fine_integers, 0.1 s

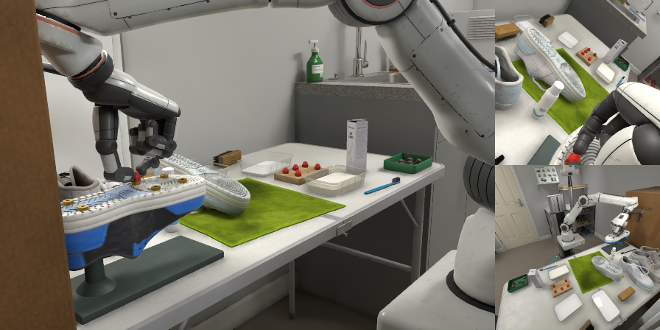R 548 323 858, 1 -4 -100, 14 -99 4, 2, tips 24 49 155, 26 81 157, 9 64 89, -14 61 80, -32 60 72. Base. Camera -112 767 1072, 66 -71 -24, -74 -67 -3
54771,32315,85818,30900,2138,147,246,2449,4874,15523,2637,8129,15726,929,6369,8925,-1428,6077,7971,-3161,5978,7211,0,0,0

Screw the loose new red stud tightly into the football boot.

54783,32225,85911,30891,2547,13,37,2449,4874,15623,2637,8029,15726,927,6371,8915,-1446,6105,7952,-3087,5929,7287,10,-18,-1
